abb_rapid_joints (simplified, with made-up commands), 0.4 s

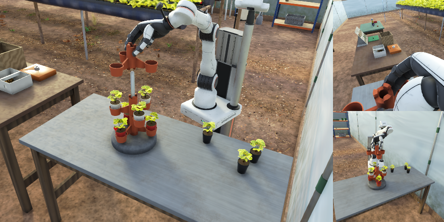R joints -20 9 61 -90 114 87, 664 -10 519, 65 -13 -74, -19 -98 1, 35, tips 21 33 177, 34 90 178, 9 90 178, -14 61 79, -31 59 72. Torso joints 335. Base. Camera 1424 971 967, -61 -59 -53, -72 70 4
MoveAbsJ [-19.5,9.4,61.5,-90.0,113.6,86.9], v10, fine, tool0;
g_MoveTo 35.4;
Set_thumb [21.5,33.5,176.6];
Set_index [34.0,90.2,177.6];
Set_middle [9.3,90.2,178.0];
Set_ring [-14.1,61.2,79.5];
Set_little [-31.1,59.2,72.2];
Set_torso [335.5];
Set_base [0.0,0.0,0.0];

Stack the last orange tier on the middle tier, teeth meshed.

MoveAbsJ [-19.5,8.8,64.3,-88.9,113.2,87.9], v50, fine, tool0;
g_MoveTo 20.4;
Set_thumb [23.2,52.5,172.6];
Set_index [32.6,82.1,175.5];
Set_middle [8.9,82.0,174.8];
Set_ring [-14.6,61.2,79.3];
Set_little [-30.5,59.1,72.5];
Set_base [0.1,-0.2,0.0];
